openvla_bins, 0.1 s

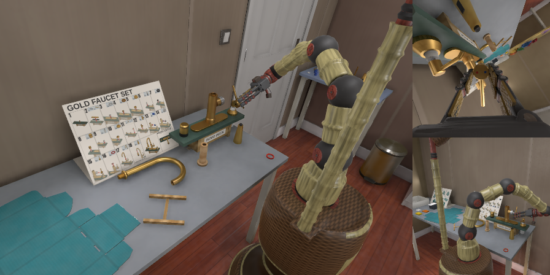R 172 -186 1327, -75 61 -25, 42 15 -90, 39. Base. Camera 818, 9 -81 -57

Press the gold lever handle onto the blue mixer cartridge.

127 123 134 134 116 134 56 128 128 128
